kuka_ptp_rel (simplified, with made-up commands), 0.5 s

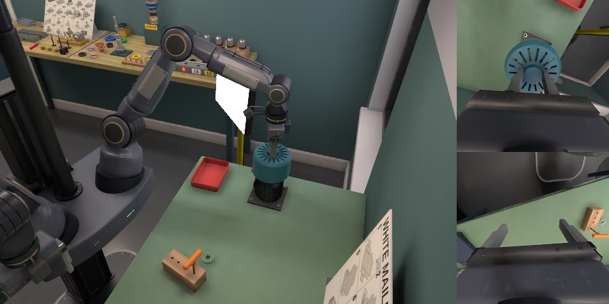R joints 2 -6 0 117 -21 70 5, 319 -288 1082, 0 0 -100, 0 100 0, 110. L joints 14 27 -8 76 -16 70 11, 495 427 1034, 0 0 -100, -47 88 0, 39. Torso joints 546. Camera 841 -414 1751, -41 66 -63, 85 52 0

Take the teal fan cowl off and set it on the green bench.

R: PTP_REL {A1 -0.04, A2 0.21, A3 0.06, A4 -0.16, A5 -0.01, A6 0.04, A7 0.11}
L: PTP_REL {A1 -2.47, A2 -2.17, A3 0.34, A4 -7.71, A5 -0.05, A6 10.41, A7 -0.20}
L: GRIP(0.1)
